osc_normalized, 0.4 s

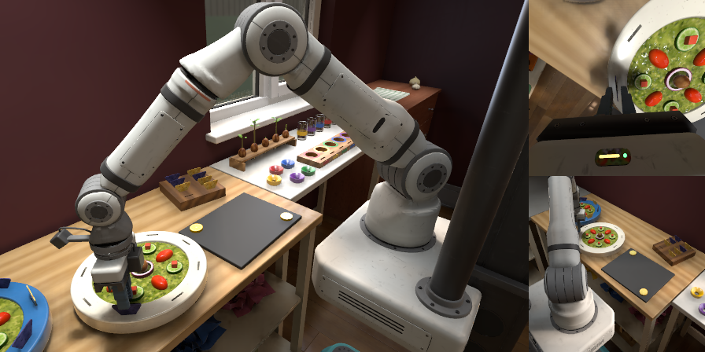R 401 487 888, -1 0 -100, 72 -69 0, 14. Base. Camera -101 689 1406, 56 -69 -45, -77 -64 3

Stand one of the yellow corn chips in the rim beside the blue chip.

[0.048, -0.061, 0.039, 0.000, 0.000, 0.021, 0.99, 0.000, 0.000, 0.000]
